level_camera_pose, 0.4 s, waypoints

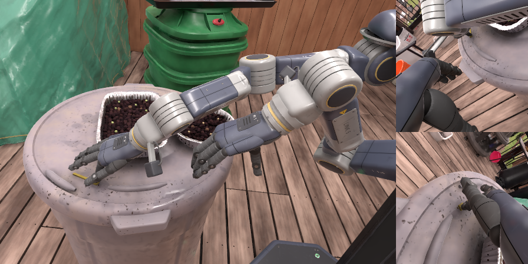R -138 494 461, -3 98 21, -100 -1 -8, 9, tips 56 103 76, 21 100 126, 4 154 102, -18 145 97, -39 121 88. L 98 364 386, 0 100 0, 100 0 -5, 96, tips 15 12 123, 21 -106 124, 4 -106 125, -13 -107 122, -28 -104 102. Camera 1327, 6 59 80, 99 -11 0
R465624365497598521400499492009t500500500i500500500m500500500r500500500l500500500 L524591346500600500600500495096t500500500i500500500m500500500r500500500l500500500

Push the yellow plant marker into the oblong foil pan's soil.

R465620366498598521400500492014i503512496l499501498 L534591346
